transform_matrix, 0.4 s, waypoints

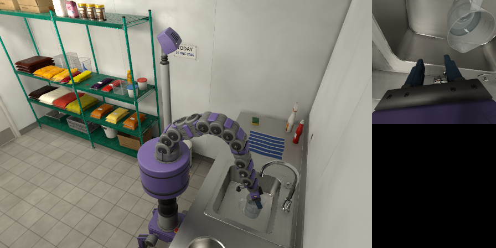R 640 -3 240, 43 0 -90, -26 96 -12, 47. Base. Camera 533 -957 1425, -30 76 -57, 93 36 0
matrix: -0.865 -0.256 0.431 0.640 -0.283 0.959 0.001 -0.003 -0.414 -0.121 -0.902 0.240; gripper: 0.047
base: 0.000 0.000 0.000

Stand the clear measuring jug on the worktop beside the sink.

matrix: -0.869 -0.012 0.495 0.596 0.023 0.998 0.066 0.034 -0.495 0.069 -0.866 0.171
